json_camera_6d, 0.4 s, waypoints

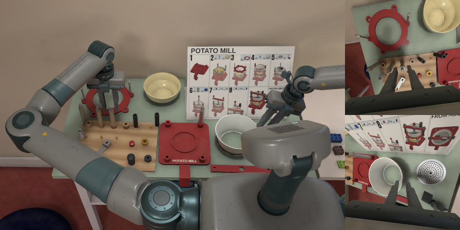R 341 44 1310, -32 61 72, 95 22 24, 26. L -235 -30 1336, -2 65 76, 100 2 0, 34. Base. Camera 1131, 1 -65 -76
{"right": {"position": [0.341, 0.044, 1.310], "rotation": [0.018, -0.761, 0.649, 0.946, 0.223, 0.236], "gripper": 0.026}, "left": {"position": [-0.235, -0.030, 1.336], "rotation": [0.018, -0.757, 0.653, 1.000, 0.024, 0.001], "gripper": 0.034}, "base": [0.000, 0.000, 0.000]}

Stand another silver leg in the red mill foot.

{"right": {"position": [0.341, 0.044, 1.310], "rotation": [0.018, -0.761, 0.649, 0.946, 0.223, 0.236], "gripper": 0.026}, "left": {"position": [-0.237, -0.007, 1.363], "rotation": [0.018, -0.761, 0.648, 1.000, 0.021, -0.003], "gripper": 0.034}, "base": [0.000, 0.000, 0.001]}
